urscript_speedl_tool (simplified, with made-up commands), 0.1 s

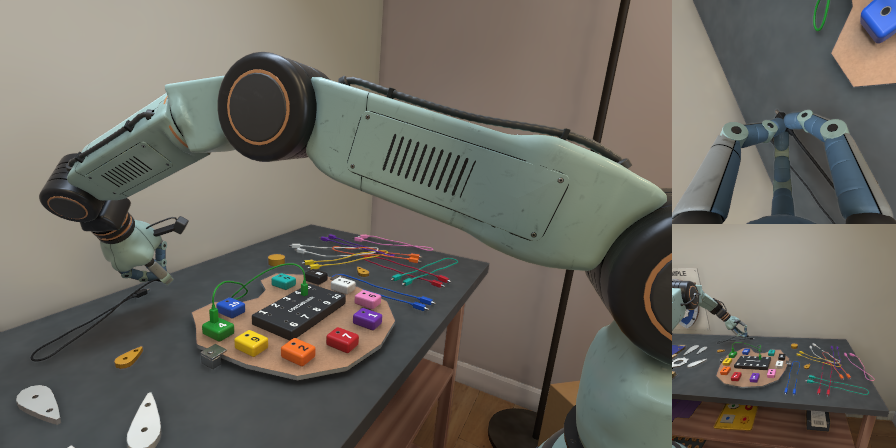R -332 308 698, 12 79 61, -16 62 -77, 2, tips 0 -6 143, 12 2 144, -9 2 144. Base. Camera 1143, 1 27 96, 100 -3 0

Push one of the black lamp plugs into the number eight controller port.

speedl(in_tool([0.158, -0.076, -0.081, -0.66, -0.05, 0.07]), a=5)
rq_move(207)
set_thumb([0.000, -0.010, 0.010])
set_index([0.000, 0.000, 0.000])
set_middle([0.000, 0.000, 0.000])
set_base([0.000, 0.000, 0.00])
